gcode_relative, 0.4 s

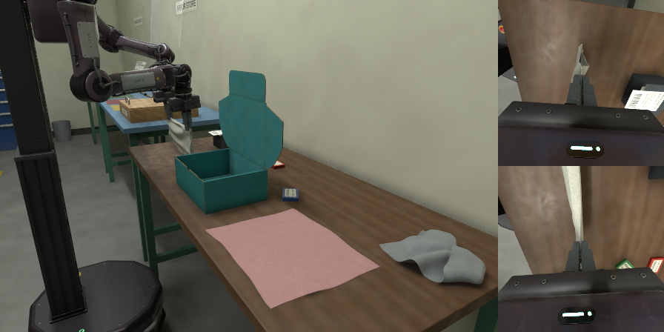R 418 -76 152, 8 0 -100, 100 1 8, 2. L 418 175 154, 9 0 -100, 100 1 9, 2. Base. Camera -9 -1341 446, 46 83 -33, 87 -49 0

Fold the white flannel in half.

T1 G91 G1 X-3.2 Y-0.2 Z-6.7 A0.3 B-0.9 C0.0 S0.0
T2 G91 G1 X-3.2 Y-0.3 Z-6.4 A0.0 B-0.8 C0.0 S0.9
